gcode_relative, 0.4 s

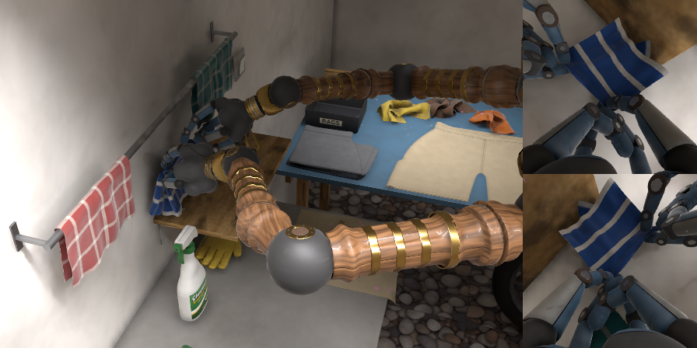R 919 -76 1278, 81 34 -47, 50 0 86, 0, tips 0 -3 174, -25 0 111, 8 12 180, 18 0 144. L 920 49 1269, 81 -35 -47, -50 1 -87, 0, tips 0 5 175, -27 0 110, 5 -14 183, 12 0 139. Base. Camera 279 1205 2206, 27 -76 -59, -95 -32 -1

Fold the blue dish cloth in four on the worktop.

T1 G91 G1 X-8.2 Y-0.8 Z-3.8
T2 G91 G1 X-8.6 Y0.0 Z-2.9 A0.0 B0.0 C0.0 S0.4
